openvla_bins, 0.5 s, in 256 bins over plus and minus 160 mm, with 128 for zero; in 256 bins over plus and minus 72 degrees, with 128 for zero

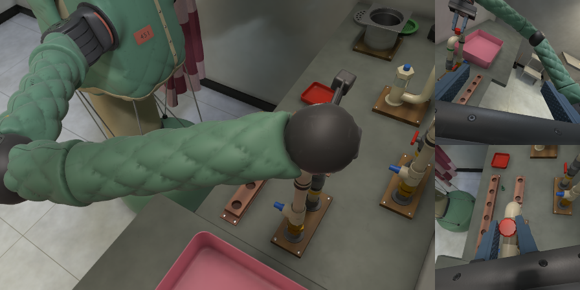R 178 -15 655, 25 -3 97, 96 16 -24, 25. L 126 -433 814, -41 85 -32, -91 -38 17, 110. Base. Camera 817, -8 -63 -77

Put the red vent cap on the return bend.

128 129 129 128 128 128 120 128 128 128 128 128 128 255 128 128 128
